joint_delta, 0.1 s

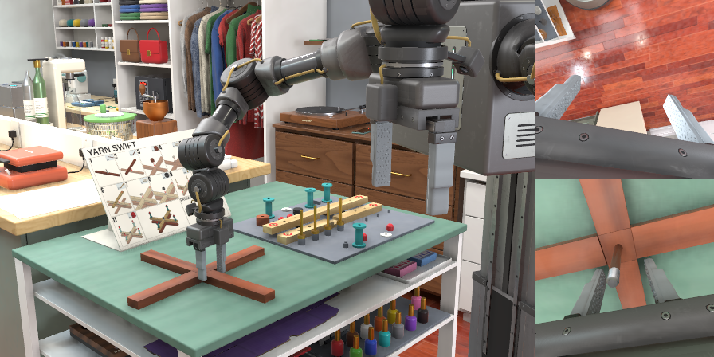R joints 72 49 -112 93 -55 -13 9, 455 -388 27, 0 0 -100, -84 -54 0, 51. L joints -23 132 26 125 -63 29 150, 401 410 421, 0 0 -100, 0 100 0, 110. Torso joints 894. Base. Camera 744 1009 600, -29 -93 -24, -95 30 -1

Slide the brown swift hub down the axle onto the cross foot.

R546532514562445506530500 L501499500501500500500500 B500500500
